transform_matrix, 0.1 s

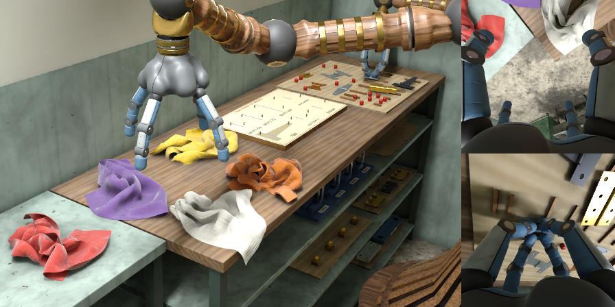R 521 -580 36, 0 14 -99, 52 85 12, 16, tips 0 -18 179, 18 0 179, 0 17 178, -18 0 179. L 519 798 260, 0 0 -100, 0 -100 0, 195, tips 0 110 179, 110 0 179, 0 -110 179, -110 0 179. Base. Camera -95 1694 746, 43 -79 -43, -87 -49 2
right matrix: -0.857 0.516 0.002 0.521 0.511 0.848 0.144 -0.580 0.073 0.124 -0.990 0.036; gripper: 0.016; thumb: 0.000 -0.018 0.179; index: 0.018 0.000 0.179; middle: 0.000 0.017 0.178; ring: -0.018 0.000 0.179
left matrix: 1.000 0.000 -0.002 0.519 0.000 -1.000 0.001 0.798 -0.002 -0.001 -1.000 0.260; gripper: 0.195; thumb: 0.000 0.110 0.179; index: 0.110 0.000 0.179; middle: 0.000 -0.110 0.179; ring: -0.110 0.000 0.179
base: 0.000 0.000 0.000

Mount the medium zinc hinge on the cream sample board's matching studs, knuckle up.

right matrix: -0.857 0.516 0.002 0.521 0.511 0.848 0.143 -0.581 0.072 0.124 -0.990 0.034; gripper: 0.015; thumb: 0.000 -0.016 0.179; index: 0.017 0.000 0.179; middle: 0.000 0.016 0.178; ring: -0.017 0.000 0.179
left matrix: 1.000 0.000 -0.001 0.519 0.000 -1.000 0.000 0.799 -0.001 0.000 -1.000 0.260
